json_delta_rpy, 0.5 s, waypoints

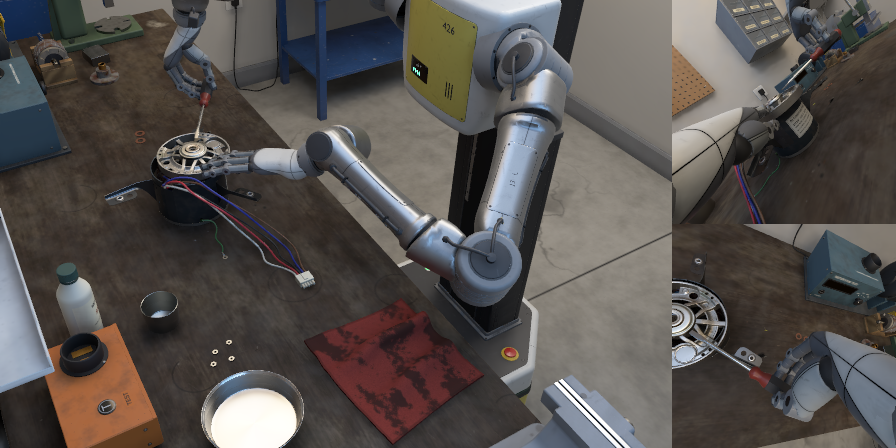R 537 -260 1035, -41 23 -88, 75 -46 -47, 16, tips 15 32 133, 27 64 135, 6 64 135, -12 63 131. L 546 14 938, 29 -25 -92, -70 60 -38, 38, tips 30 -105 101, 28 -153 107, 3 -166 110, -18 -156 106. Camera 959 1056 1810, -38 -66 -65, -87 49 0

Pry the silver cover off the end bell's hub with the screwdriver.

{"right": {"position": {"x": -0.5, "y": 10.4, "z": -8.5}, "rotation": {"roll": 0.0, "pitch": 1.2, "yaw": -2.5}, "grip": 0.02, "thumb": {"thumb_x": -2.0, "thumb_y": 41.8, "thumb_z": -19.9}, "index": {"index_x": -5.0, "index_y": -19.0, "index_z": -8.0}, "middle": {"middle_x": -0.6, "middle_y": -11.0, "middle_z": -4.6}, "ring": {"ring_x": 0.8, "ring_y": -7.4, "ring_z": -3.3}}, "left": {"position": {"x": -3.9, "y": 1.0, "z": -24.7}, "rotation": {"roll": 4.9, "pitch": 5.8, "yaw": -0.9}, "grip": 0.23, "thumb": {"thumb_x": 0.2, "thumb_y": -0.1, "thumb_z": 0.2}, "index": {"index_x": 4.2, "index_y": 14.6, "index_z": 13.8}, "middle": {"middle_x": 1.0, "middle_y": 21.0, "middle_z": 19.0}, "ring": {"ring_x": 8.9, "ring_y": 13.1, "ring_z": 12.1}}}
